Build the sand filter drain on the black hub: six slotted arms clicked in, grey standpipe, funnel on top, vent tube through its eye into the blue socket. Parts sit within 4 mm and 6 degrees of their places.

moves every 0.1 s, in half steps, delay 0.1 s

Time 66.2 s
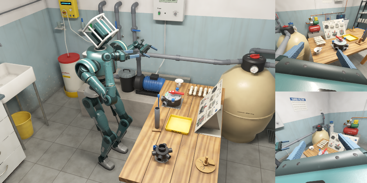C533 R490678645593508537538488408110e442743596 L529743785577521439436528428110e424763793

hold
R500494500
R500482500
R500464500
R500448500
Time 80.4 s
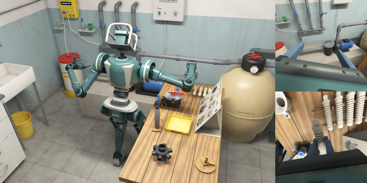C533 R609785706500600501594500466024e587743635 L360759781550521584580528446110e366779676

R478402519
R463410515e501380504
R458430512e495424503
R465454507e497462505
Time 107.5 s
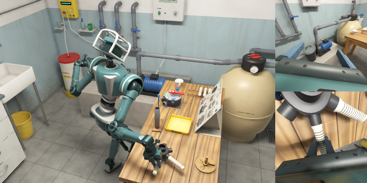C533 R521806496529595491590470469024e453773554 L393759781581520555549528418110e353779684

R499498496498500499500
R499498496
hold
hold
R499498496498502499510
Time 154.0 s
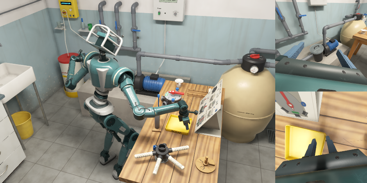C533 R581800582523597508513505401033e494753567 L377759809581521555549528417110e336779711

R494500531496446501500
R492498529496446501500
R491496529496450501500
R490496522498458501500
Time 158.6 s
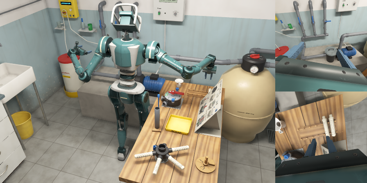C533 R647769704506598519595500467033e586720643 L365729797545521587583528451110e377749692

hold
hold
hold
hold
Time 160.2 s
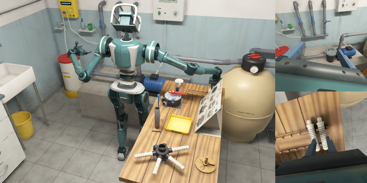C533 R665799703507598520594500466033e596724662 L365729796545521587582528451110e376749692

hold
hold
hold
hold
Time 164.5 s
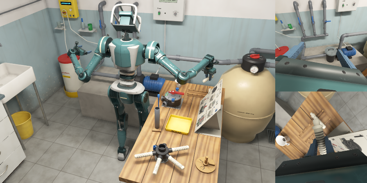C533 R642762689515597518562505421024e575729635 L365729796545521587582528451110e376749692

R437454424503544505500e438512461
R436462421505544503500e433510464
R434468419505544503500
R435474415505544503500
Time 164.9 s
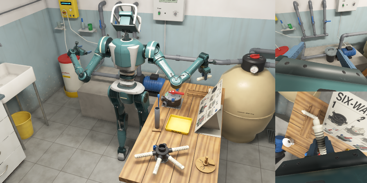C533 R628751672518597515533508406024e561732627 L365729796545521587582528451110e376749692

R436478413503542503500
R436484411503542503500
R436490411506544502500
R436494411506544502500e406494480
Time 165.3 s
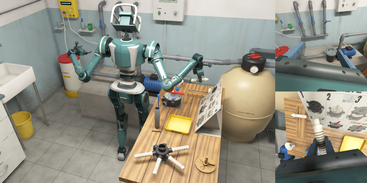C533 R615746653522597511502511401024e545735622 L365729796545521587582528451110e376749692

R437498409504544501500
R437502409504542499500
R437506409504542499500
R439510408502542499500
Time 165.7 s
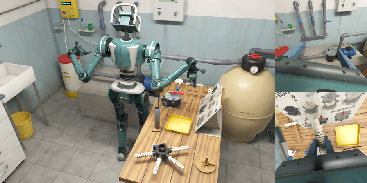C533 R601745634525596508470516406024e525735620 L365729796545521587582528451110e377749692

R439514408502544499500e431510517
R439520410502544499500e439514521
R438526412502542499500e443512522
R440530412502542499500e449510522
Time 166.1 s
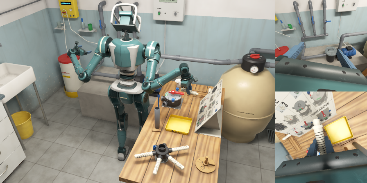C533 R587748614528596502441519421024e510737624 L365729796545521587582528451110e377749692

R442532413503544497500e455510523
R442538415501544496500e460510525
R441544416501542498500e467512524
R443550419501542498500e473514524
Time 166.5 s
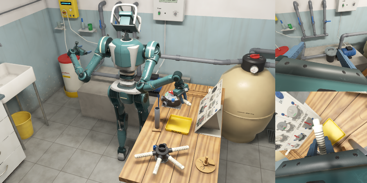C533 R575756595530595495420522445024e500739629 L365729796545521587582528451110e376749692

R443554423501542496500e479516524
R445560426499542496500
R446568430499544496500e475502516
R448574437499544496500e466488510
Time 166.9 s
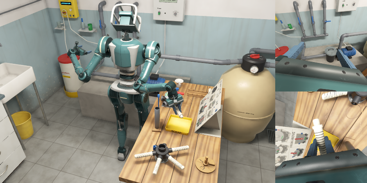C533 R562767578529595487407525473024e495743633 L365729796545521587582528451110e376749692

R449578443499542496500e471486507
R452586452499542496500e478490507
R457590460499542496500e486494507
R463592468497540495500e491496504
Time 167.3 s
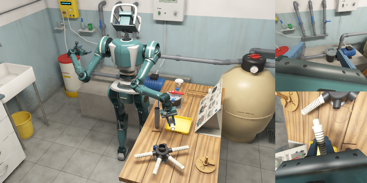C533 R551785565527594479404528504024e489740635 L365729796545521587582528451110e376749692

R467592477497536497500e494494500
R476572488499526498500e498500499
R485548494501516498500e502502501
R494526498e502500499
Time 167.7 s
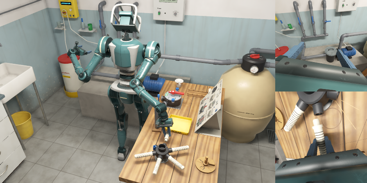C533 R544804559522593471409531529024e488740636 L365729796545521587582528451110e376749692

R500508500500502500500e500498500
Re498498499
hold
hold
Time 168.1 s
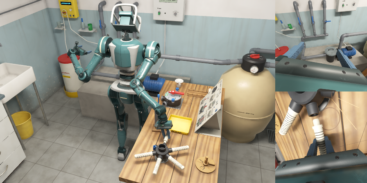C533 R543807559522593471410531532024e488740636 L365729796545521587582528451110e376749692

R500498494
R499498487e511506497
R497498481e517508496
R491502477502500501500e520506493
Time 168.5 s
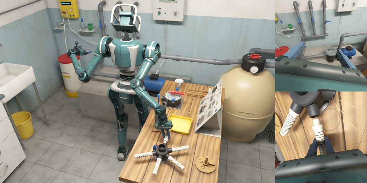C533 R543806558522593471410531532024e489740635 L365729796545521587582528451110e376749692

R491500473500500500500e519504490
R489498472e517506492
R488496474496502501500e514504495
R486492474493504502500e509504498
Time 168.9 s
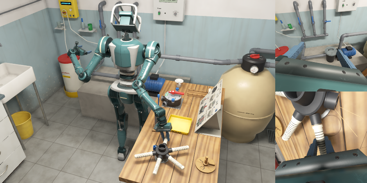C533 R542807553522593472410531532024e494741633 L365729796545521587582528451110e376749692

R482490466491504504500e507500496
R479488463489504503500
R479488461
hold
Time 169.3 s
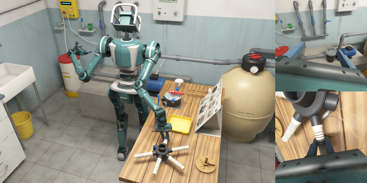C533 R542807552522593471410531532024e495743634 L365729797545521587583528451110e376749692

R485490471491504502500
R492492483496502501500
R496496493498500499500
R500498500501500498500
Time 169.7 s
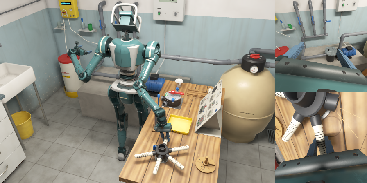C533 R542807552522593471410531532024e495743634 L365729797545521587582528451110e376749692

R501498502502500499500
hold
hold
R501498502502500499510
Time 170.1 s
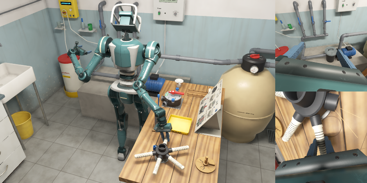C533 R542807552522593471410531532024e494743634 L365729796545521587582528451110e376749692

R501498502502500499509
hold
hold
hold
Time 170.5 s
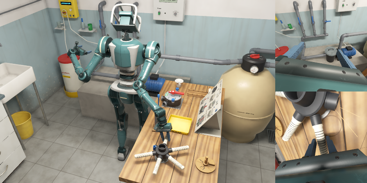C533 R542807553522593472410531532033e494742634 L365729796545521587582528451110e376749692

R498492501
R497482505
R497466512
R501450519
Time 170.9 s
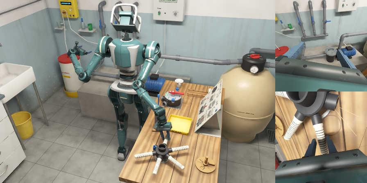C533 R542804554522593472410531532033e493742634 L365729796545521587582528451110e376749692

R518436527500494500500e479494511
R534428538500488500500e485498509
R548426546501480502500e497500503
R555424550501470504500e507500496
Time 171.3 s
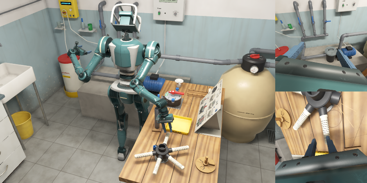C533 R546790560524593473409531526033e489740636 L365729796545521587582528451110e376749692

R562428555501462504500e515504491
R563430560501456504500e523510491
R562432564501454504500e537520493
R561436568501456504500e537512487
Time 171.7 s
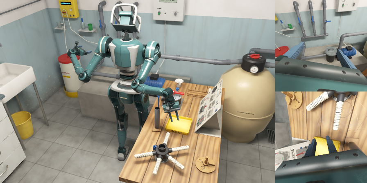C533 R559774573527594481404527498033e491741635 L365729796545521587582528451110e376749692

R560440569501456504500e528496480
R560442571501454504500e524484473
R559446575501454504500
R558452579501456504500e522474471
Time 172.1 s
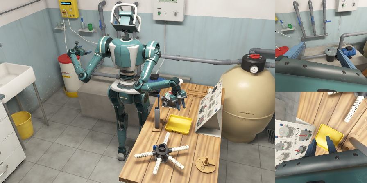C533 R572761588529595490409524466033e498741631 L365729796545521587582528451110e376749692

R559456584499456504500
R558460585499454504500
R560466588499454502500
R560470588499456502500
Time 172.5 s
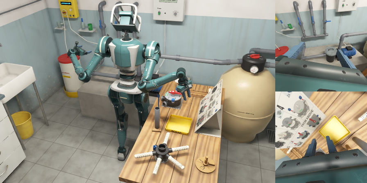C533 R584751607528596498425520437033e504736625 L365729796545521587582528451110e377749692

R557476589498456501500e563492479
R557480591498454501500e569494483
R559486592498454501500e574492486
R559492592498454501500e577488489
